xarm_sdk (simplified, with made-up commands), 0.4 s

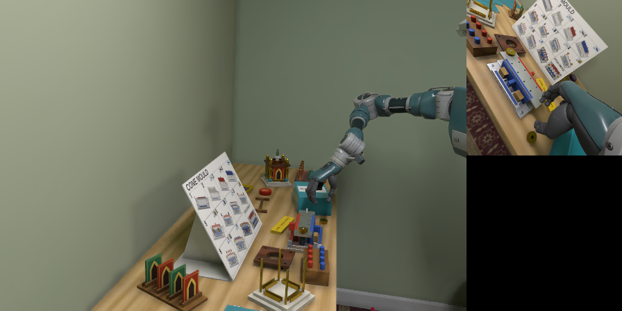R 501 -136 112, 0 0 -100, 98 18 0, 39, tips 15 20 124, 24 73 125, 7 73 125, -10 41 66, -21 39 60. Base. Camera 877 1297 617, -4 -97 -24, -100 3 3
arm.set_servo_cartesian([500.9, -136.4, 111.6, 179.8, 0.0, 100.2])
arm.set_gripper_position(341)
arm.move_thumb(14.6, 19.8, 124.0)
arm.move_index(23.9, 73.3, 125.3)
arm.move_middle(6.5, 73.4, 125.3)
arm.move_ring(-9.8, 40.6, 66.3)
arm.move_little(-21.4, 38.8, 59.5)
base.move(0.0, 0.0, 0.0)

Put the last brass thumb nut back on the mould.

arm.set_servo_cartesian([476.8, -181.8, 72.2, 180.0, -0.5, 114.7])
arm.set_gripper_position(340)
arm.move_thumb(14.6, 19.9, 124.0)
arm.move_index(23.2, 73.6, 125.1)
arm.move_middle(6.5, 73.3, 125.3)
arm.move_ring(-9.8, 40.6, 66.5)
arm.move_little(-20.7, 39.4, 59.7)
